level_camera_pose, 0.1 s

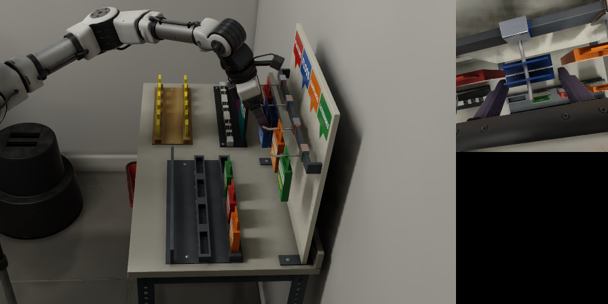R 129 723 1087, 44 90 3, 8 -1 -100, 80. Base. Camera 971, 4 61 79, 100 -6 0
R532681522544590503508499400080 B500500500

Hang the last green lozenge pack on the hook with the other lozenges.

R528680522545589503508499400080
